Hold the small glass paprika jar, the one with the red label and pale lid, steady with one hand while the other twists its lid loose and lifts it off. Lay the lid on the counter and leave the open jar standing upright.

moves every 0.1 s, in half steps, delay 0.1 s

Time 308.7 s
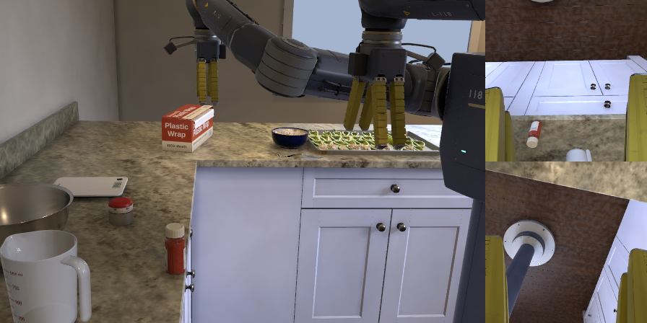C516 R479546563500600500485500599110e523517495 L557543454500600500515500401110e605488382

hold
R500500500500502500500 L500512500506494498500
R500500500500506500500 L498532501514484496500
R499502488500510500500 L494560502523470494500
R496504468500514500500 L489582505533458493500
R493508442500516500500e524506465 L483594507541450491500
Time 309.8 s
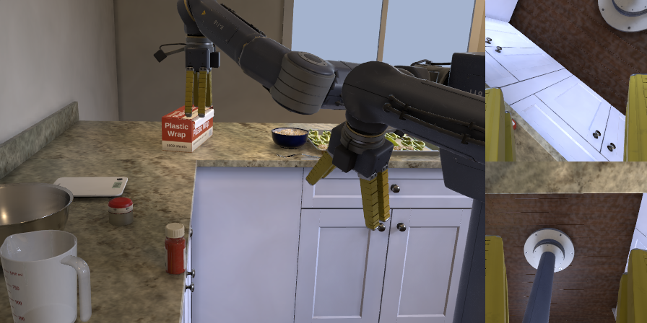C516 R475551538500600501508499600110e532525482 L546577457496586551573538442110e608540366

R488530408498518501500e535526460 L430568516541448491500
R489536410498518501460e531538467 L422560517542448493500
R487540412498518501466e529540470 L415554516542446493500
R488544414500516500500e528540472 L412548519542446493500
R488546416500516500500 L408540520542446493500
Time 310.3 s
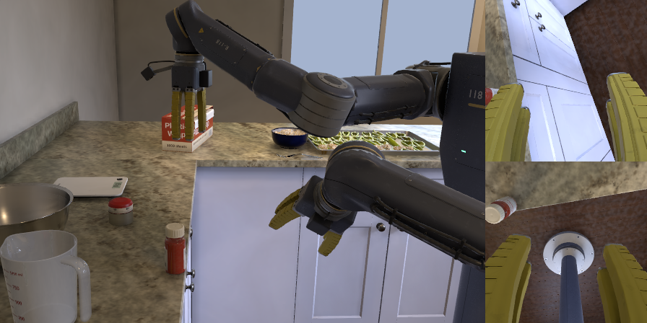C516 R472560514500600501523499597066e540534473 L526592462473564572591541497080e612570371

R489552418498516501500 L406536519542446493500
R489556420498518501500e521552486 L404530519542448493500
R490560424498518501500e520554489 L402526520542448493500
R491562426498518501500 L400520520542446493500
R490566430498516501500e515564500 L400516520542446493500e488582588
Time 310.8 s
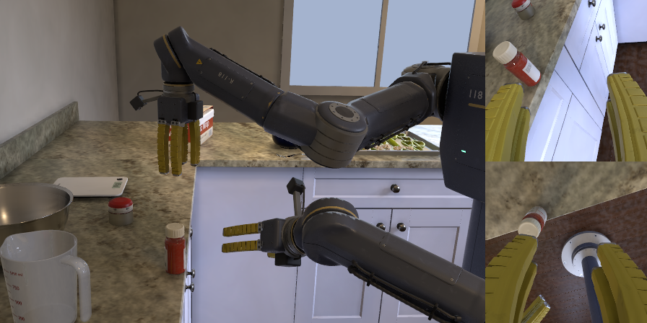C516 R469574494500600500538500592059e544549470 L502600467444541572583524551080e611593386

R490564439500516500500e513556503 L408512518540450494500
R493558448498514501500e508552506 L419508515533456493500
R494546462499510502500 L435504511526464495500
R495534474499508502500 L453502508518474497500
R498518486 L472500505510484499500
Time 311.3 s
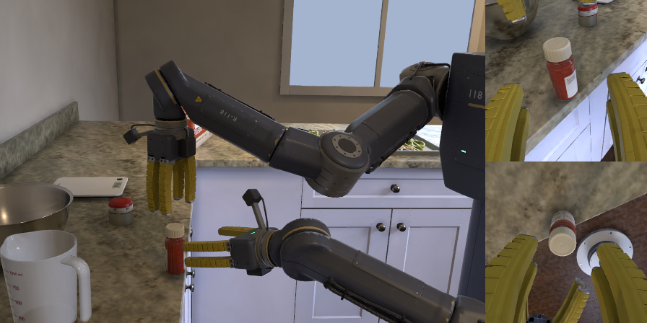C516 R467588482500600501549500587059e546562472 L483603470424527559561501579080e607606406

hold
R500500500 L496496501
hold
hold
hold
R502510499 L492514508
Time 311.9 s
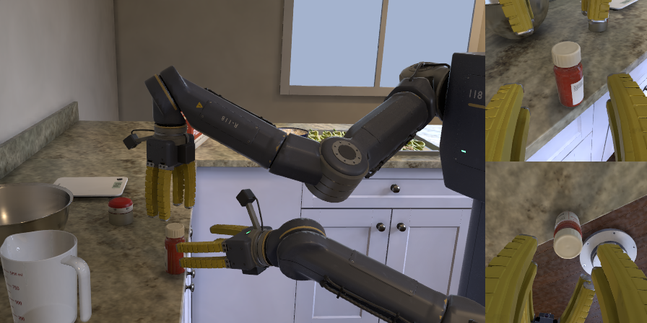C516 R467589481500600500549500587059e546563472 L482603471422526557558500581080e607607408

R504520501 L482528517500500500486
R505530503 L470542527
R505534503499500498500 L461542531
R504536501 L457536534498498501500
R502532499 L457524532498498501500
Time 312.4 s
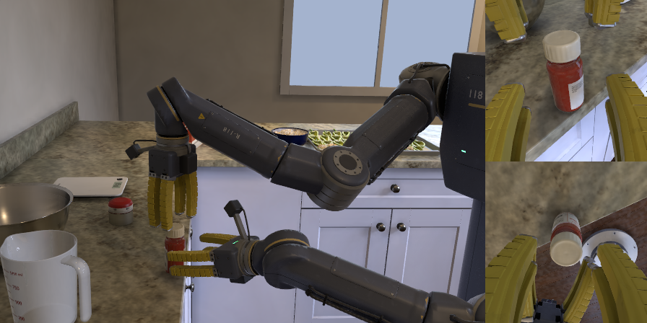C516 R468596481500600500549500587059e548569473 L474612477422526556558500581068e602607417

R500526500 L463514526
R498520501 L470510518
R501514502 L481508513
R500506500 L489504507
hold
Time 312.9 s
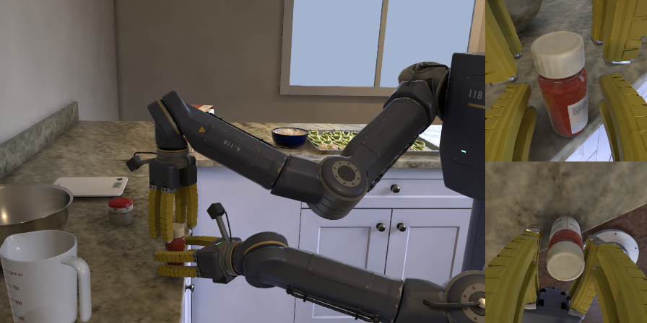C516 R468601481500600500549500587059e548573475 L467614482421526556558500581067e596604423

L498500501
R502500499500500500460 L500500500500500500460
R502500499500500500460 L500500500500500500460
R500500500500500500460 L500500500500500500460
R500500500500500500460
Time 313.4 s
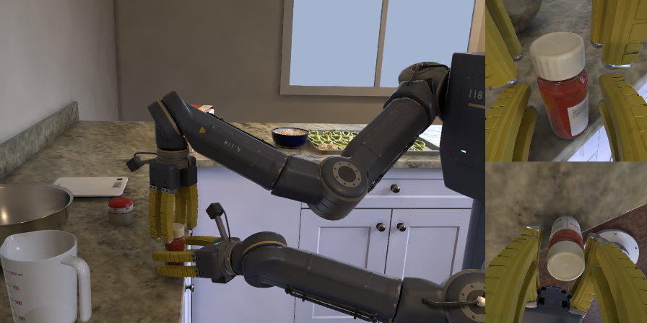C516 R468601481500600500549500587047e548573475 L467615482421526556558500581061e596604424

R500500500500500500460 L500500500500500500460
R500500500500500500466 L500500500500500500460
L500500500500500500490
L500500500500500500490
R500502500 L500500500500500500490
